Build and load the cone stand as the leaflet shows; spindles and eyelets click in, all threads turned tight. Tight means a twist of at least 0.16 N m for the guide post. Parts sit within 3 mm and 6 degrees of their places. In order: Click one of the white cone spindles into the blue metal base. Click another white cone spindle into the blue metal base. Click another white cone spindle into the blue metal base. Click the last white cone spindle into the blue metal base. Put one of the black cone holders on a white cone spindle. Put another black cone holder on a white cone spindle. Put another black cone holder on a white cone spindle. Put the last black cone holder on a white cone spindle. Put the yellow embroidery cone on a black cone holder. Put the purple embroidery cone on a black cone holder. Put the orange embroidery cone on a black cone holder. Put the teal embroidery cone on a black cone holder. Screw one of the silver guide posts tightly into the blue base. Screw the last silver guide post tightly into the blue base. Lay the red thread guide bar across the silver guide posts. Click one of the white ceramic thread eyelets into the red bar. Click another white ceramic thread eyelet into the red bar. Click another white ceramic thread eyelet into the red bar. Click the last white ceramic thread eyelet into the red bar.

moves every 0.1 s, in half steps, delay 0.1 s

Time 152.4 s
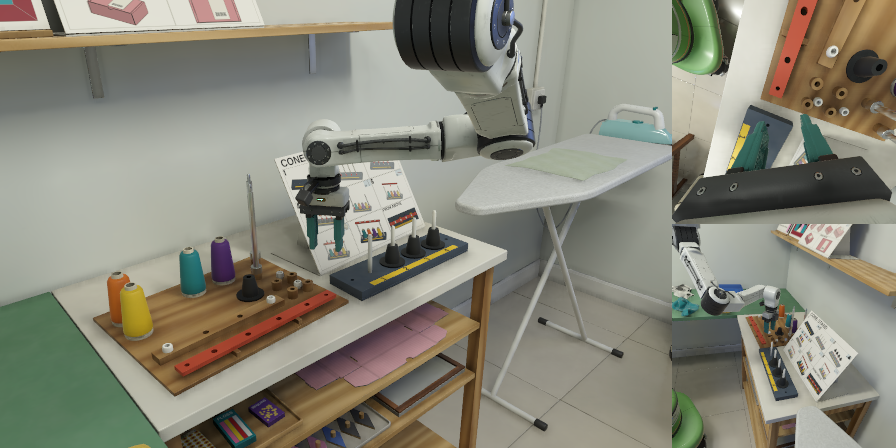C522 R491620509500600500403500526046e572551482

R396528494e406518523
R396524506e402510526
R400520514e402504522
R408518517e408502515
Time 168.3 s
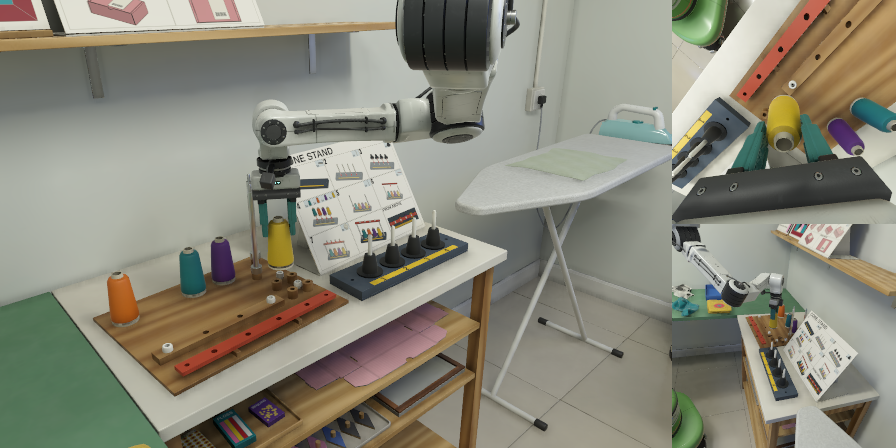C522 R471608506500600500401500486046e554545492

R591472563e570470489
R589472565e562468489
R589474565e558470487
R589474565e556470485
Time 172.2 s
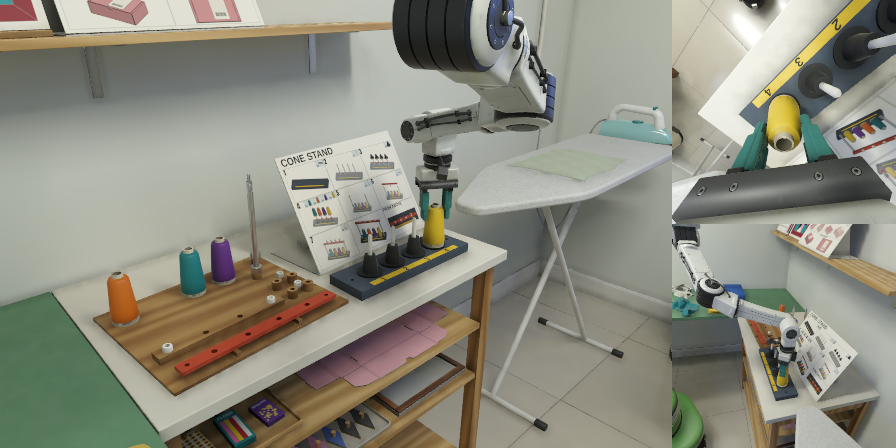C522 R561624562500600500401500486046e582539483

R500500500500500500514
hold
hold
hold
hold
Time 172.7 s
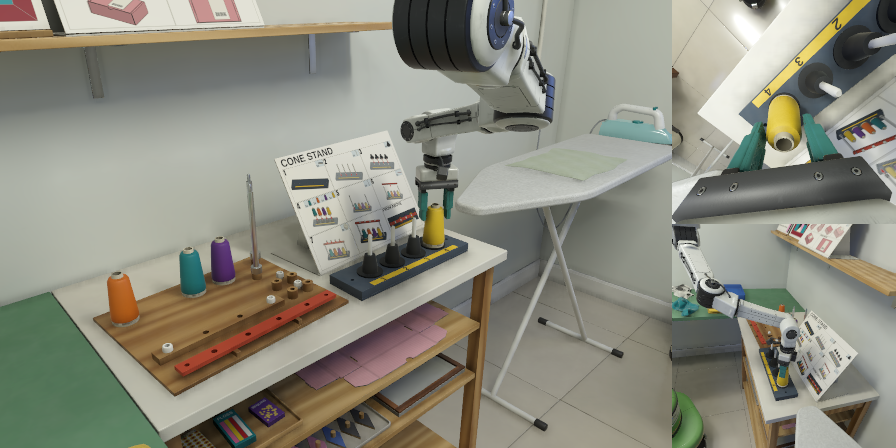C522 R561624562500600500401500486057e582539483

hold
R500496500
R500476500
R498452498
R494432496
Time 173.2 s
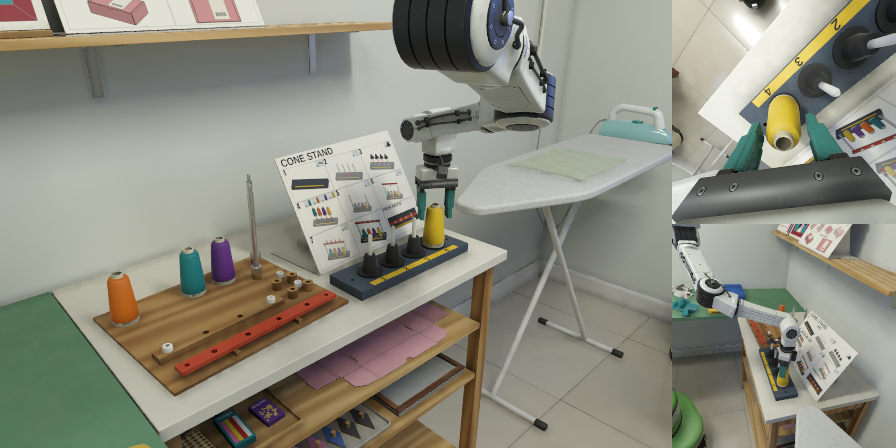C522 R561621562500600500401500486060e584537483

R486426488e530466494
R462440475e528470492
R439456461e524482488
R421468447e518494488
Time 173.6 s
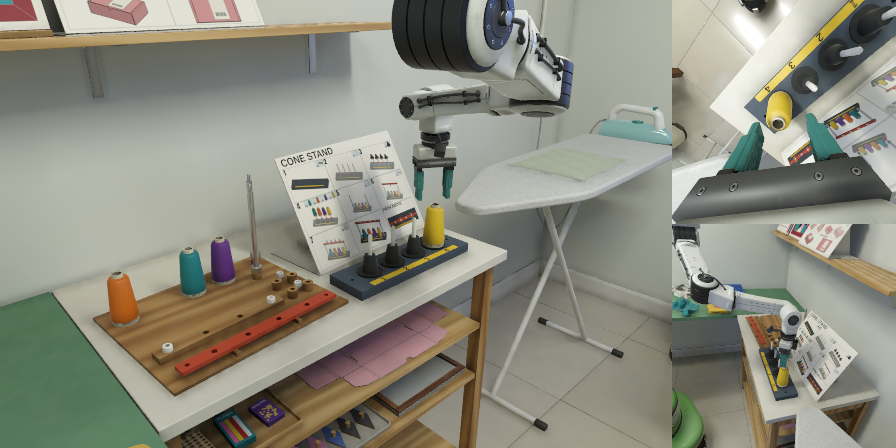C522 R557609560500600500401500486060e588532481

R413468441e512498490
R409472437e504500496
R407474437e498502500
R409476437e492502506
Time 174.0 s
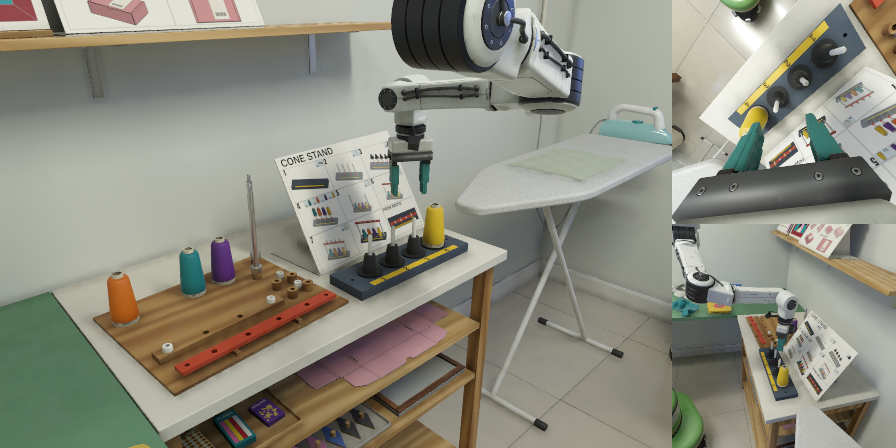C522 R540602548500600500401500486060e591531480

R409478437e486508508
R407480437e480508512
R407482435e474508516
R409484433e468508520
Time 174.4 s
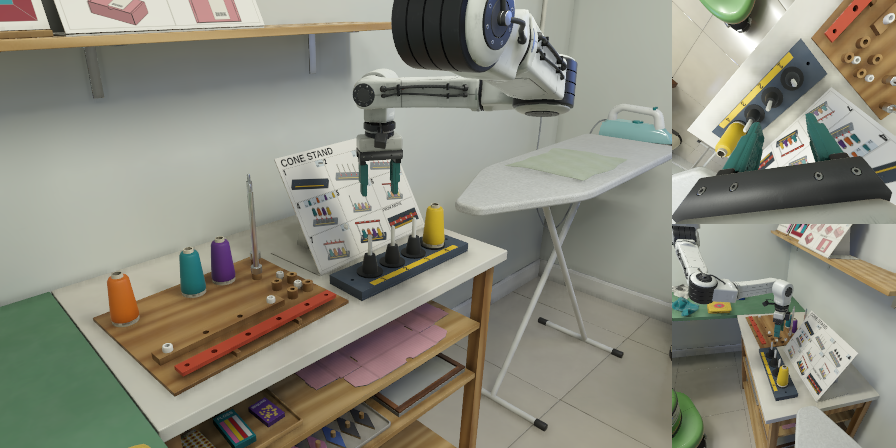C522 R521598535500600500401500486060e588532481

R407488433e462512523
R407490433e456512525
R409490433e450514525
R409490433e444514527
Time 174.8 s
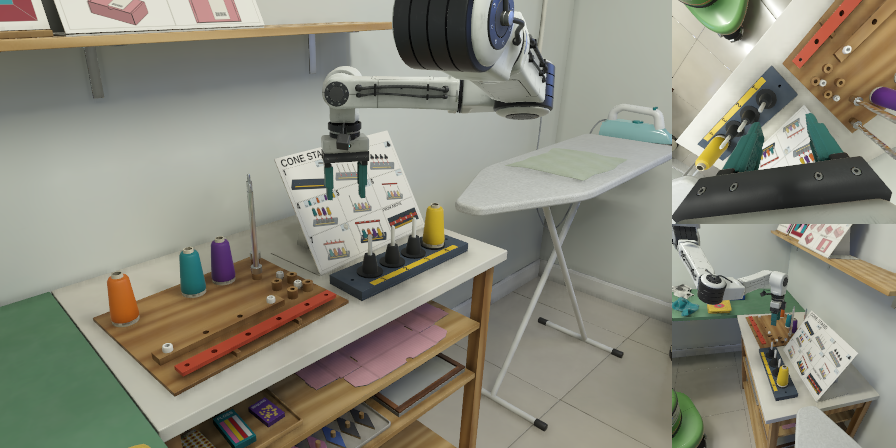C522 R500595519500600500401500486060e578535487

R407492435e436514529
R403490440e426512531
R399488448e416508531
R395484462e406502531
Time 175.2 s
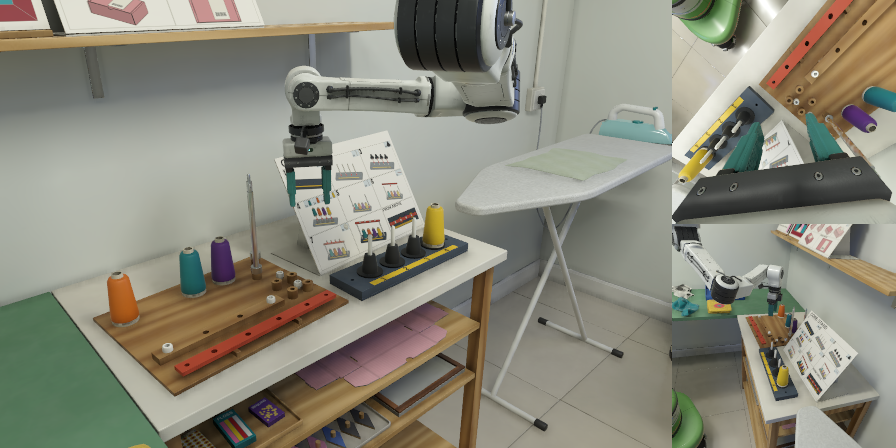C522 R483593507500600500401500486060e567537492

R394482478e400496530
R394478502e396486528
R398472526e398476524
R407470551e406468519
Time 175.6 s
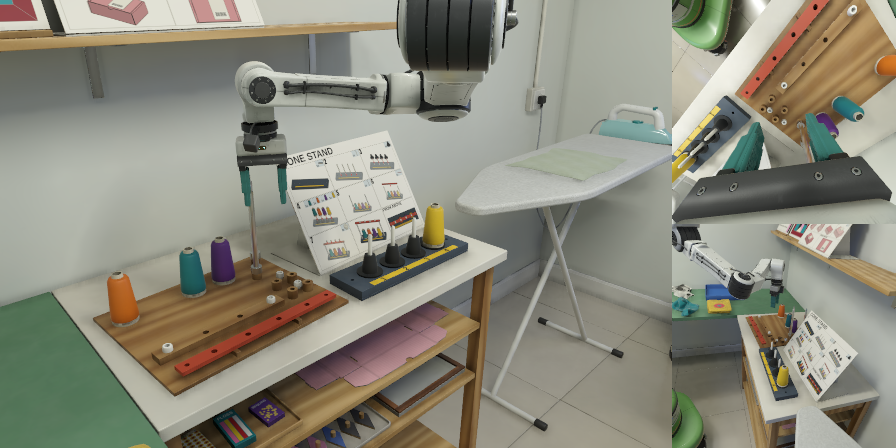C522 R458589503501600500401501486060e541534499

R417474569e414468513
R425492581e418474507
R433514581e420486499
R445550571e428504491
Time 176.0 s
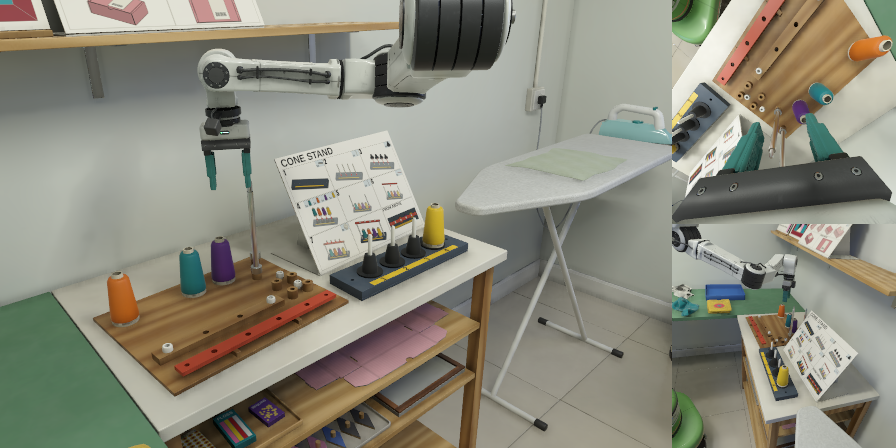C522 R441585517501600499401500486060e523529500

R457578557e438522483
R473596538e452532481
R484598524
R494590514
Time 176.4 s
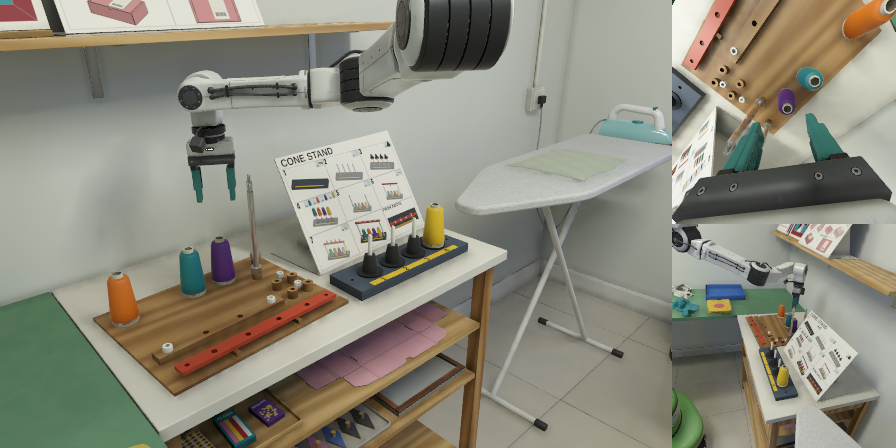C522 R433601527501600499401500486060e511534497

R498574508
R502550504
R502530500
R500514500
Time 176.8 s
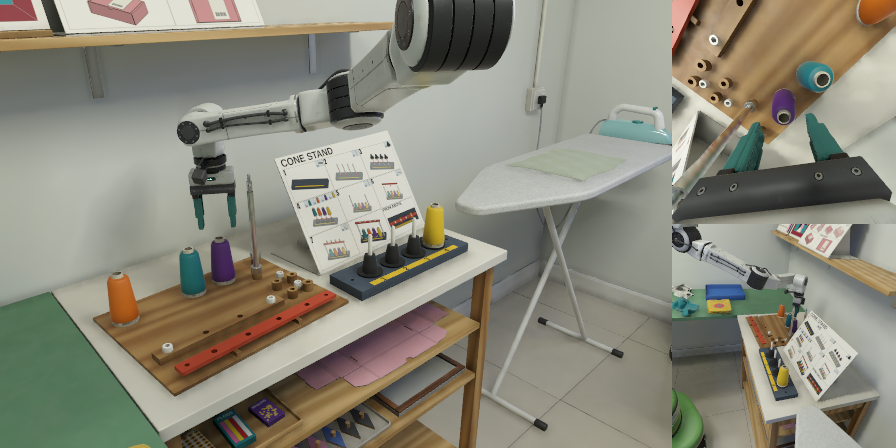C522 R432615529500600499401500486060e509540494

R500508500
hold
hold
hold
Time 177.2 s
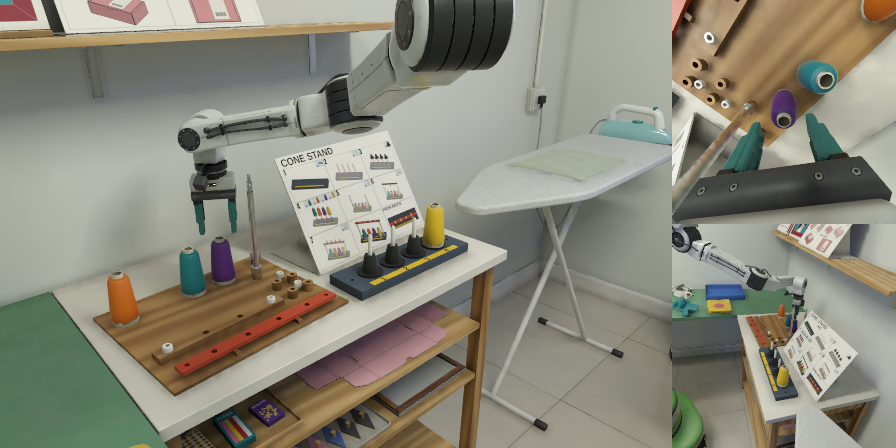C522 R432616529500600500401500486060e508541493

hold
hold
R500516500
R500532500
R500546498e488514488
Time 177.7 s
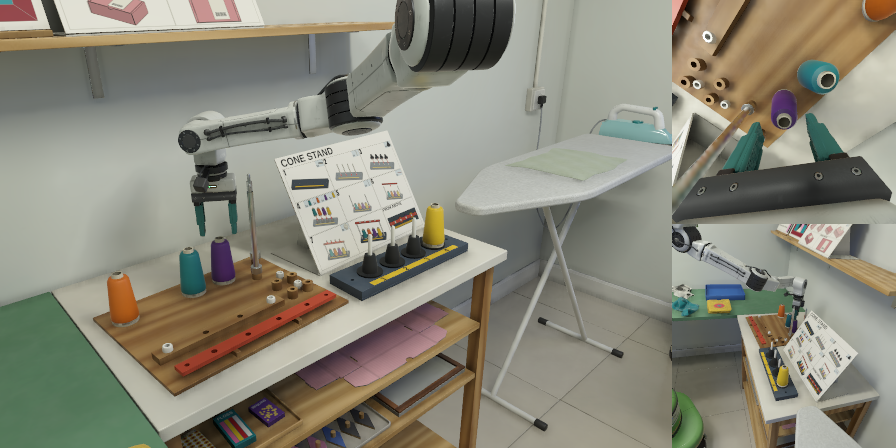C522 R432620528500600499401500486060e508542492

R500548500e486514488
R500544500e486514486
R500534500
R500518500
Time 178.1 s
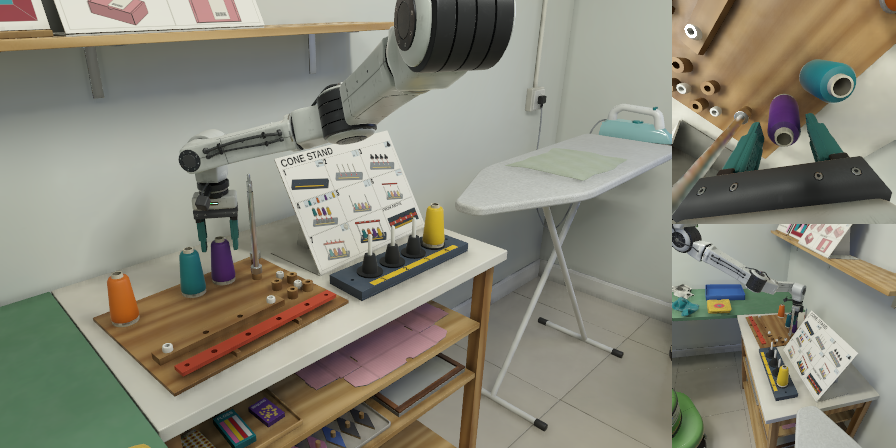C522 R432628529500600500401500486060e505544490

hold
hold
R502498500500500500482
hold
hold
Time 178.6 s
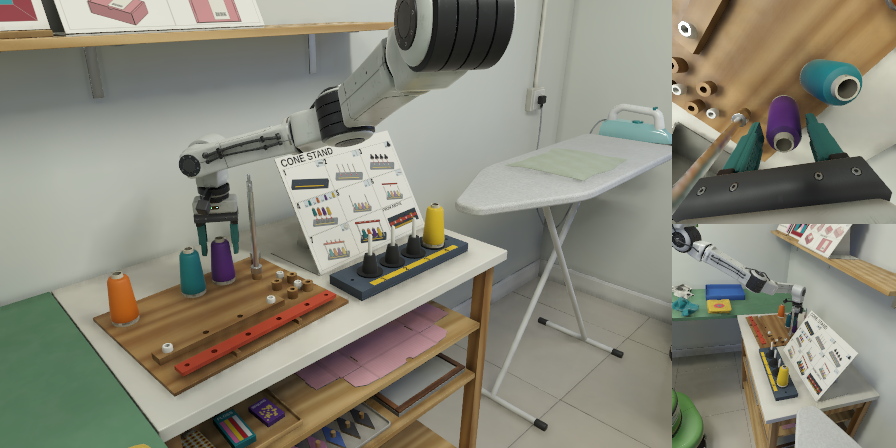C522 R432629528500600500401500486060e504545489

hold
hold
R500500500
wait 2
R500476500
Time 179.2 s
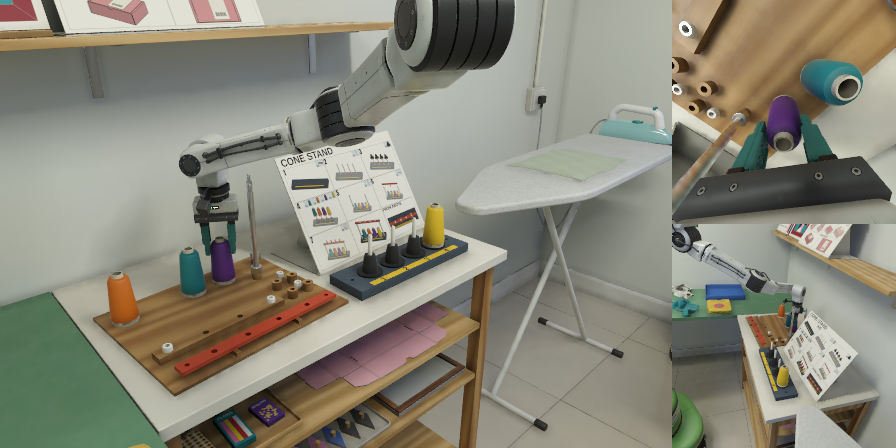C522 R432629529500600500401500486045e504545489

R500450498
R504418496e536468525
R510400488e544460531
R520392476e554460531
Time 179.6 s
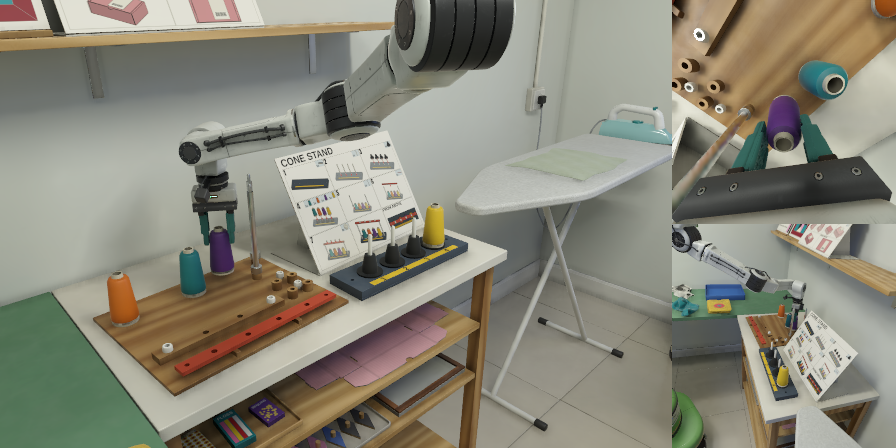C522 R432620528500600500401500486045e508542492

R529398462500502500500e562468527
R543412445e572480521
R555430431498504500500e578492513
R565454421498504498500e580504505
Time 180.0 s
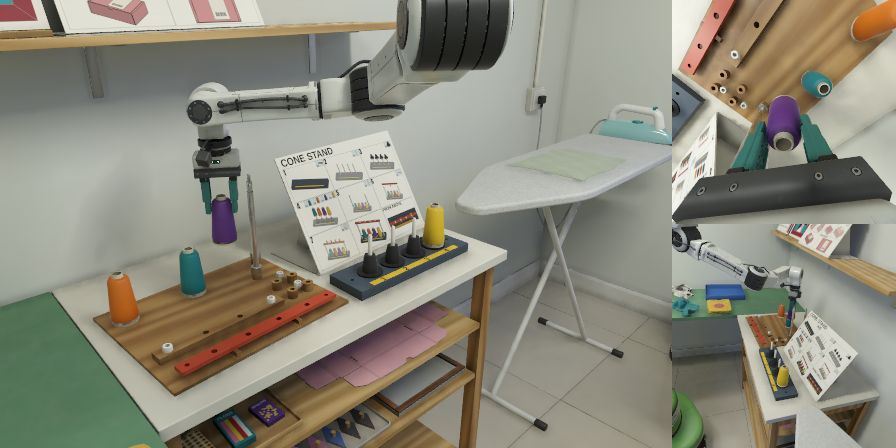C522 R438600521500600501401500487045e521536498

R571472415498504498500e580514497
R581486417498506500500e586520491
R591490429498506500500e592520485
R601494452498506498500e600514480
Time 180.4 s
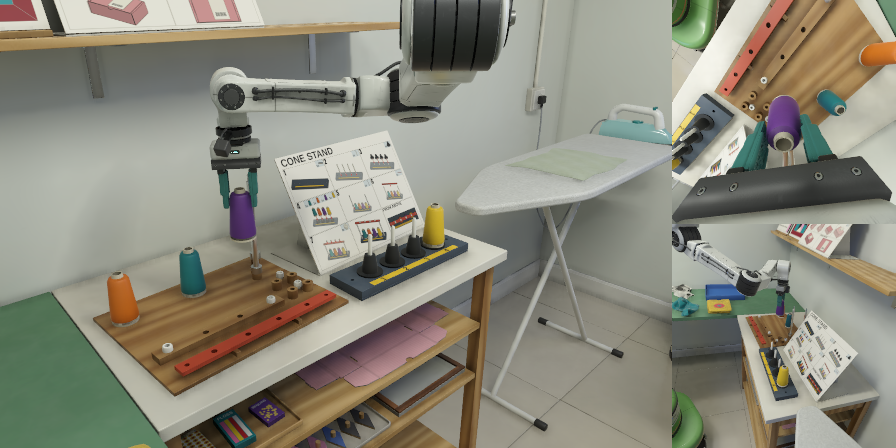C522 R455592503499600501400499491045e544539497

R608494478498506498500e604508474
R610494510e606500472
R609494534500504500500e600490470
R603494554500506500500
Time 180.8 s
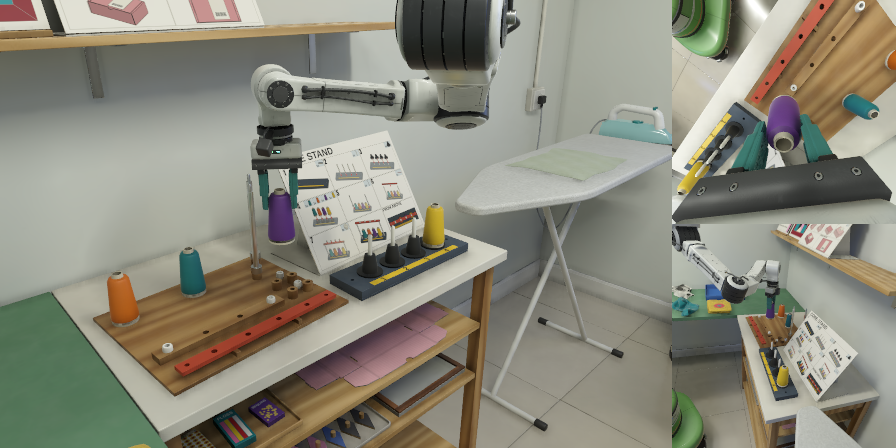C522 R477591501500600500400500494045e565539492

R595494565500506500500
R591496571500506498500
R591498573500506498500e556478477
R591498573500506500500e552478477
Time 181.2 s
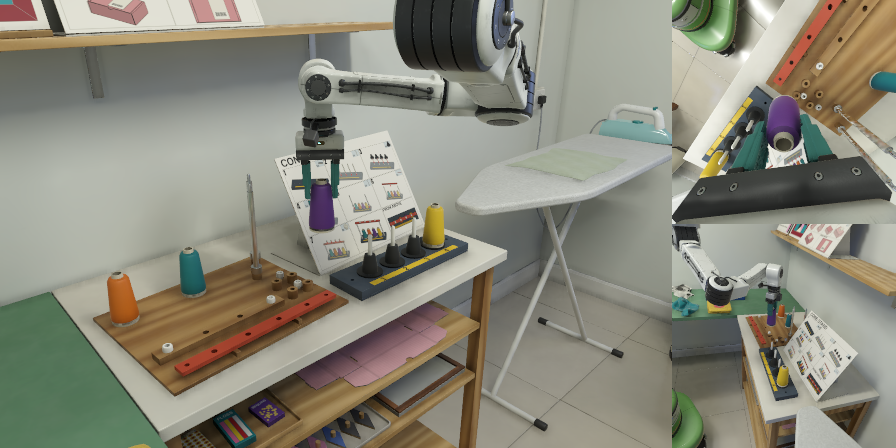C522 R494590513500600500400500498045e576537487

R591500571500504500500e548482475
R591502569500504500500e540486477
R593504569500506500500e536486479
R595508567500506500500e532490480
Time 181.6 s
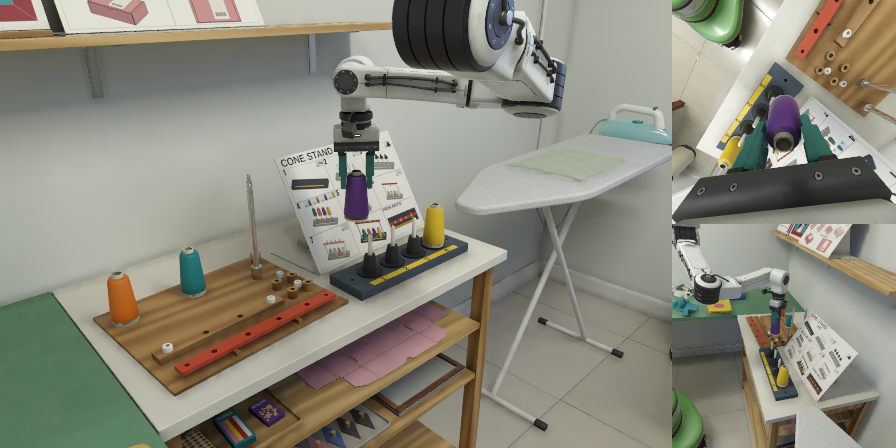C522 R515591529500600500400500502045e588532482

R595512563502506500500e526488484
R593514559
R589516555
R575518547500502500500
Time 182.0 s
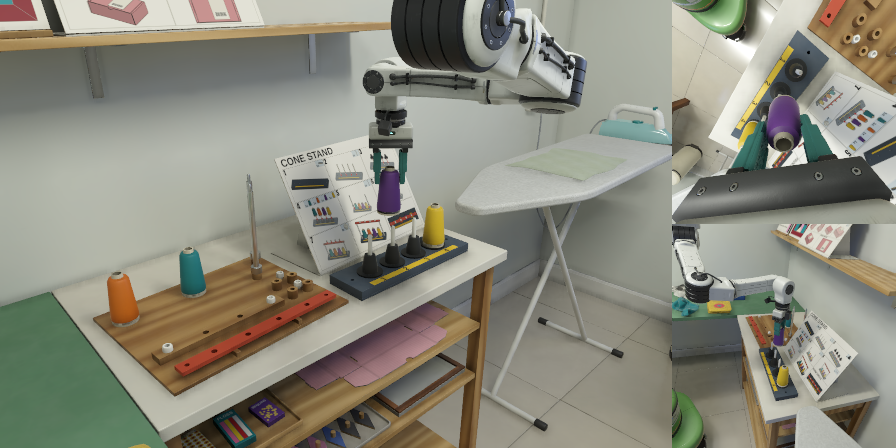C522 R532593541500600500400500505045e592531479

R559518537
R538514523
R522508514
R510504506
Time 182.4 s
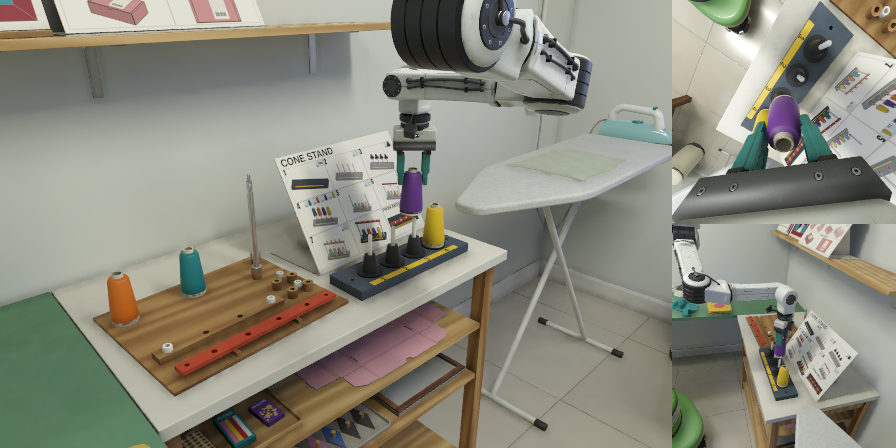C522 R545597549499600500400499506045e593531478

R506502504
hold
R502500500
hold
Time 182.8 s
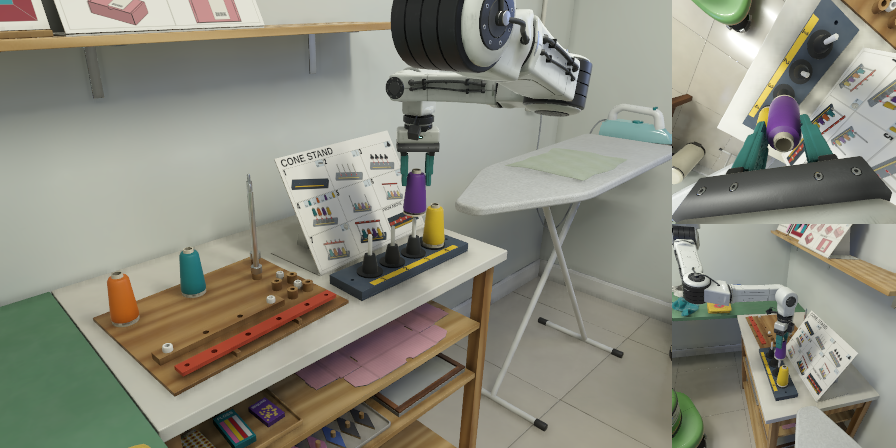C522 R547598550500600500400500506045e593531478

hold
hold
R500514500
R500530500
R498550500e490520500
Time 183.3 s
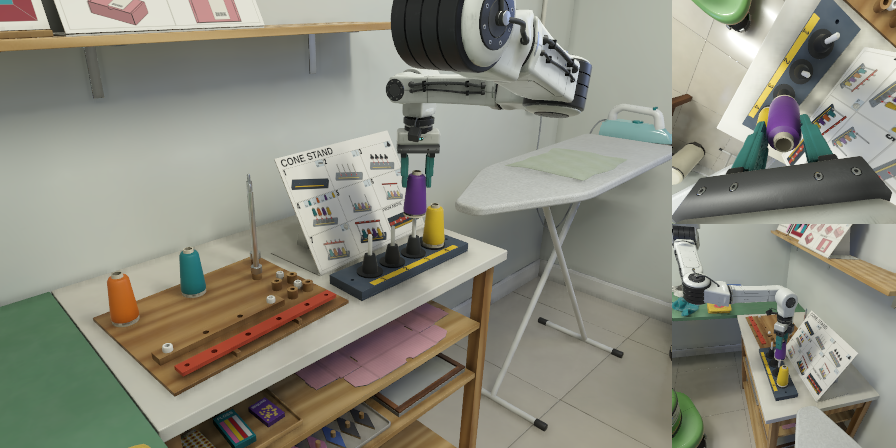C522 R547601550500600500400500506045e592533478

R498562500e488522500
R500568500
R500568498
R500562498
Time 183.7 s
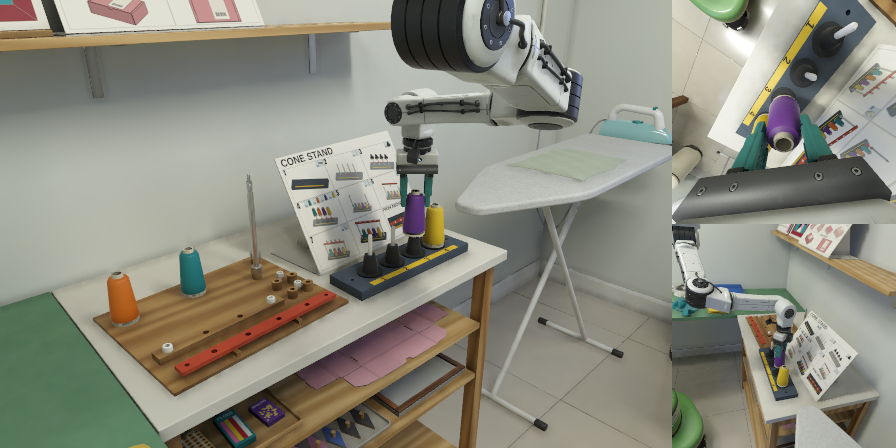C522 R547614550500600500400500506045e589539477

R500550500
R502538500
R500528500
R500516500
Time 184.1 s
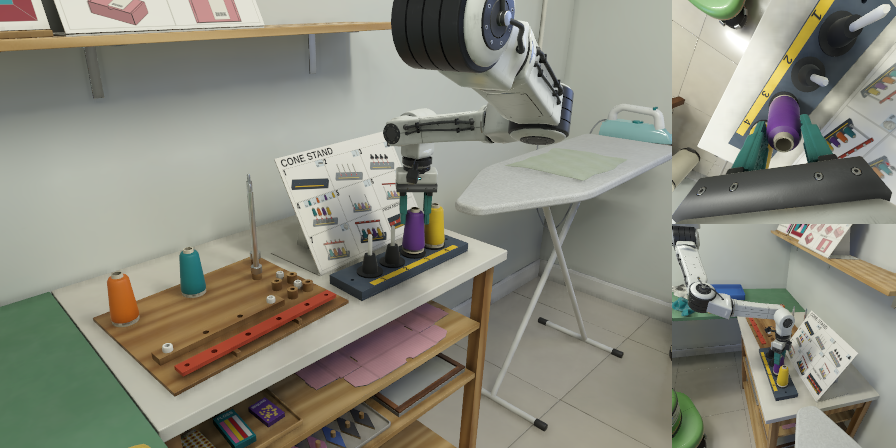C522 R547623550500600500400500506045e587543477

R500504500
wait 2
R500500498500500500514
hold
R500500500
hold
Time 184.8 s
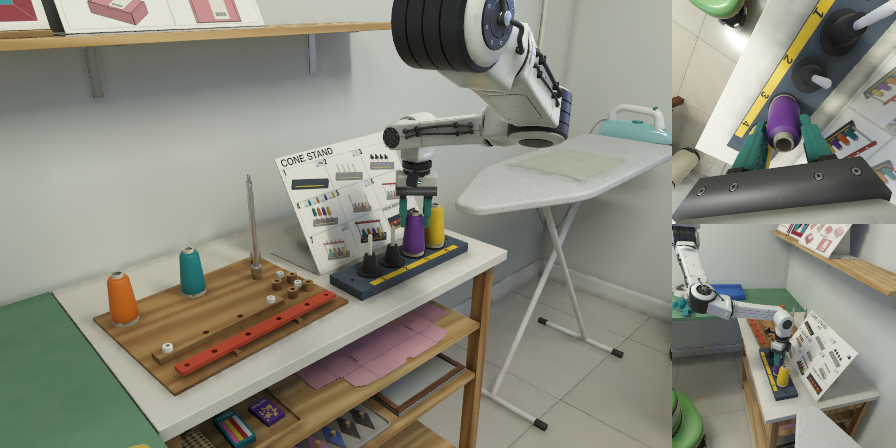C522 R547624550500600500400500506046e587544477

hold
hold
R500486500
R500464500e512478504
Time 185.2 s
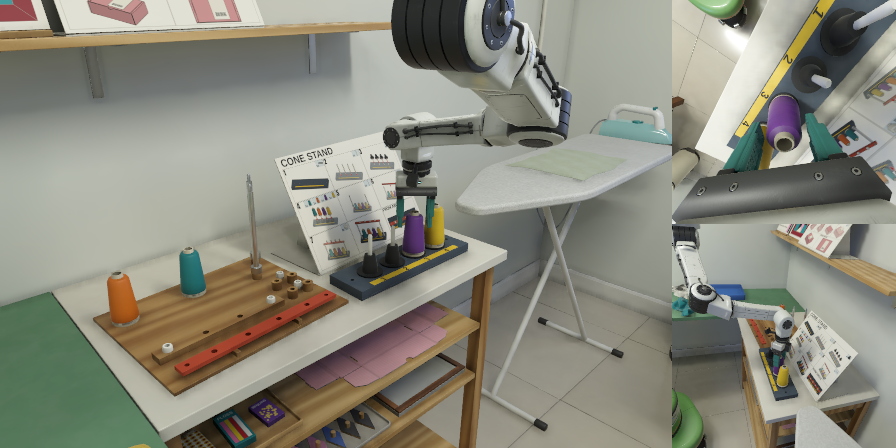C522 R547624550500600500400500506059e587544477

R498444498e518468504
R494434496
R478444490
R458466481
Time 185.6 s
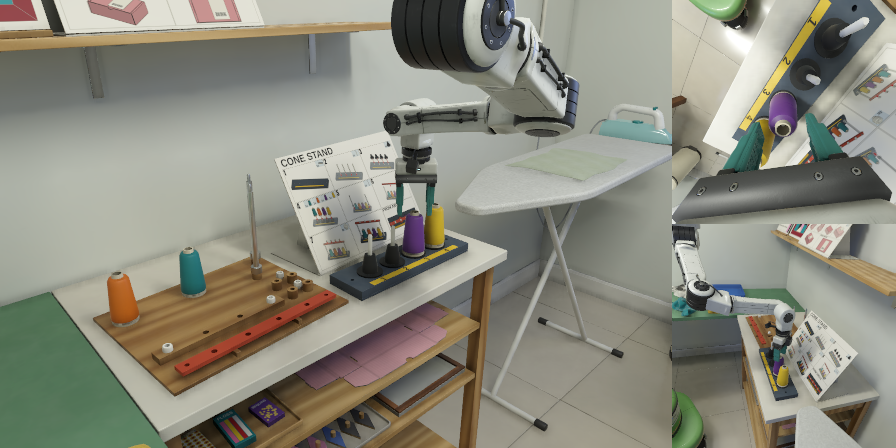C522 R546614550500600500400500506059e589539477

R434488469
R413496459e480510512
R401500454e472512516
R395502452e466516519
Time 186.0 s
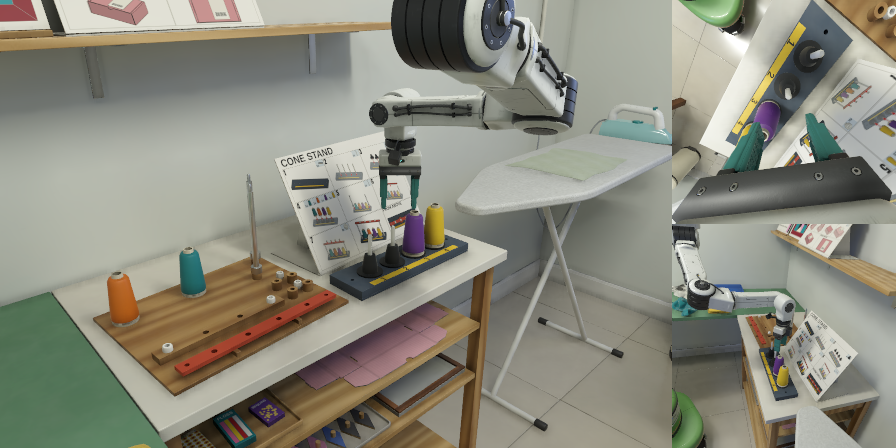C522 R534610544500600500400500506059e588539478

R395502452
R395502454
R395504454
R397504454e444516525
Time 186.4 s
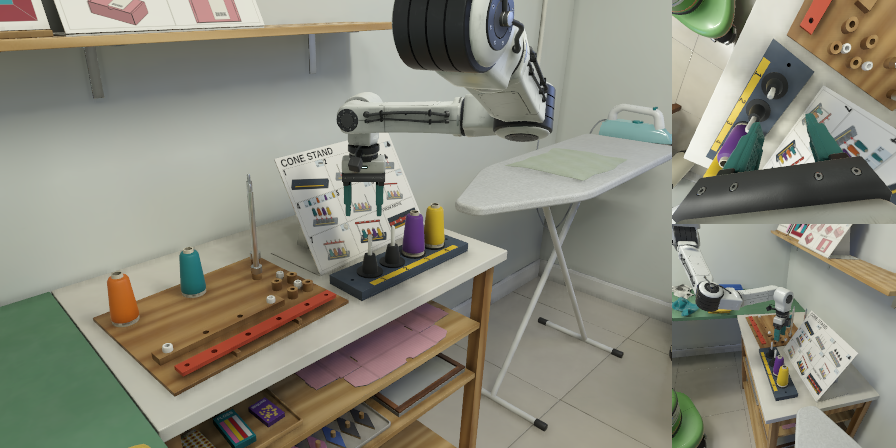C522 R512610534500600500400500506059e580543482

R397504454e440514525
R395502454500500500500e434514525
R393504454e428516523
R395504456e424514521
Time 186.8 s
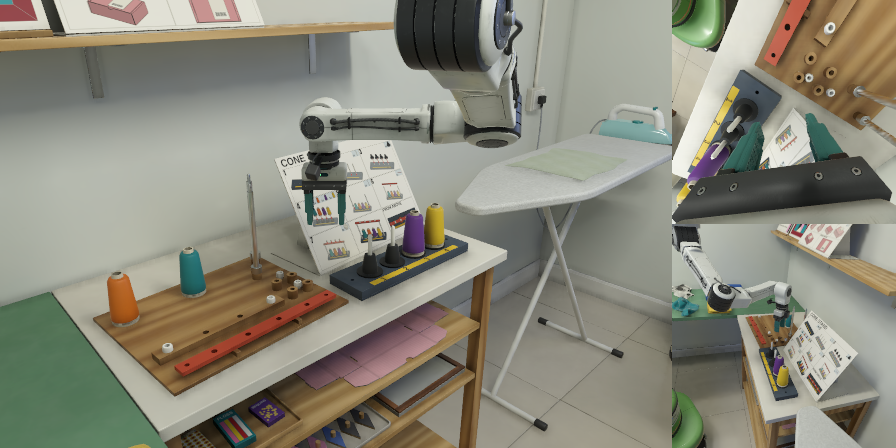C522 R491611524500600500400500506059e568547487

R395504456e420514519
R395502458e416512517
R395502458e412510513
R395502458e410506509
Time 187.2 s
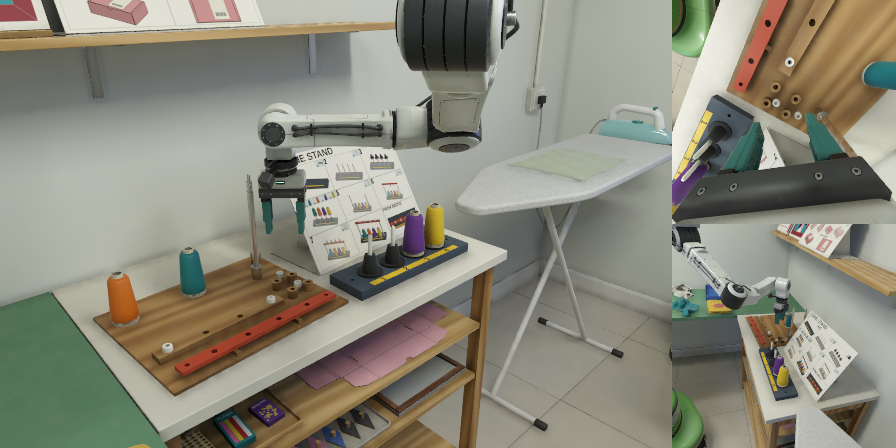C522 R469612515500600500400500506059e551549491

R393504458e406504505
R393504458e404502501
R393504460e402498498
R393504462e400494494
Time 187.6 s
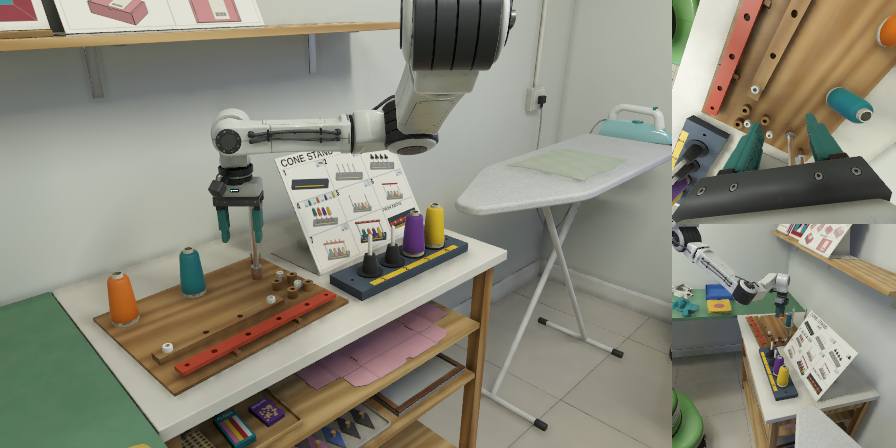C522 R444613505500600500400500506059e526550492

R393502464e398490490
R393502464
R391502466
R391504466
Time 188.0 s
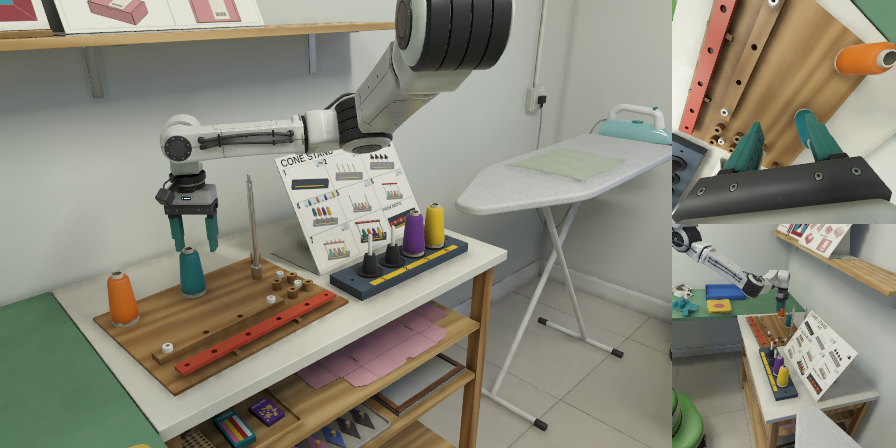C522 R422614497500600500400500506059e504548488

R393504468
R398504470e393472456
R408504473
R424506479
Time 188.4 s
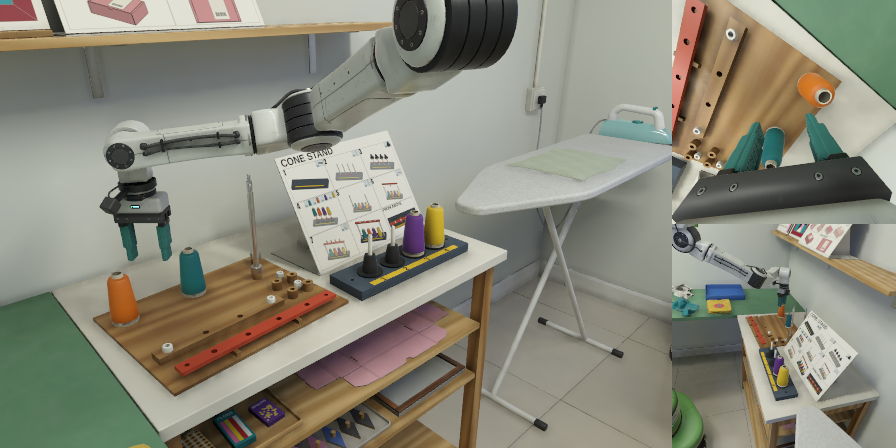C522 R400615490501600500400501506059e482543478

R446506485
R466504491
R482502496
R490502500
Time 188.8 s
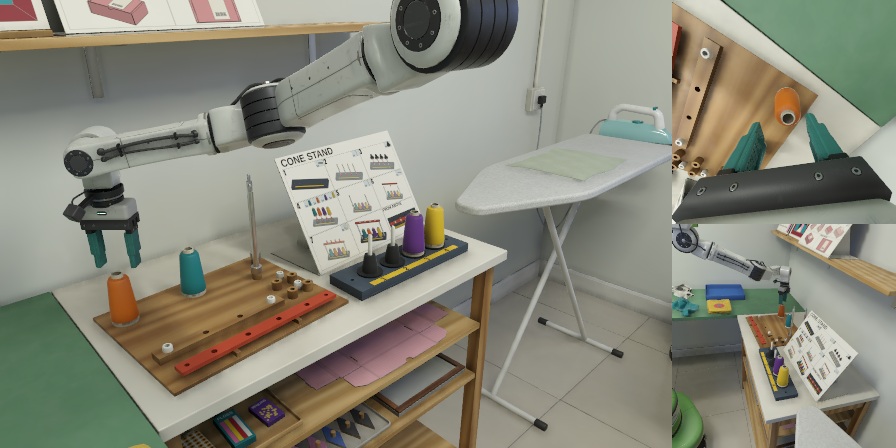C522 R390616487500600500400500506059e472541471

R494500500
R498500500
hold
hold
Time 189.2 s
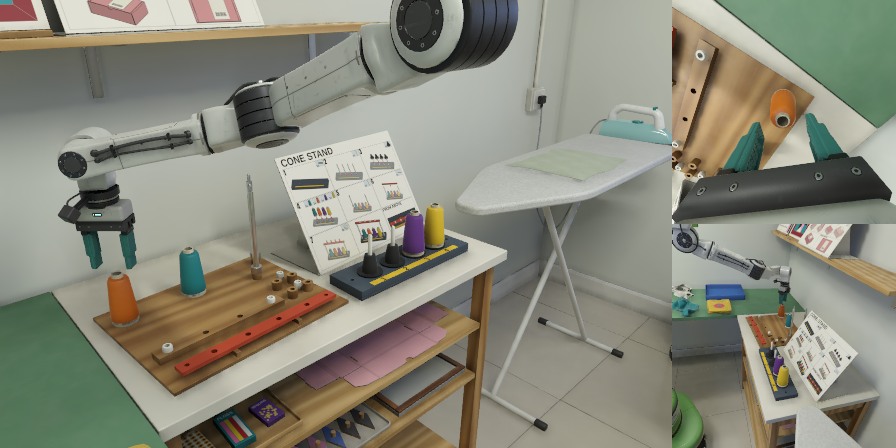C522 R389616487500600500400500506059e471540470

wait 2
R502514498
R504532498
R504546498
R502550500
